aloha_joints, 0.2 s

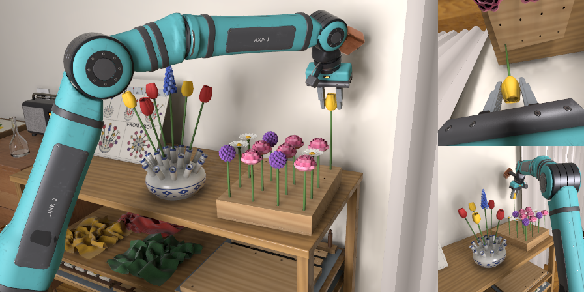R joints -41 21 72 16 68 -42, 688 624 247, 7 40 -91, -98 18 0, 34. Base. Camera 740 -611 570, -28 90 -34, 96 28 -6
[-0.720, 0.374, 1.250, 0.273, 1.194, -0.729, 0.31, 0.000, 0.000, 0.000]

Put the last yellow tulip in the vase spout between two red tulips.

[-0.719, 0.339, 1.203, 0.309, 1.276, -0.705, 0.00, 0.000, 0.000, -0.001]
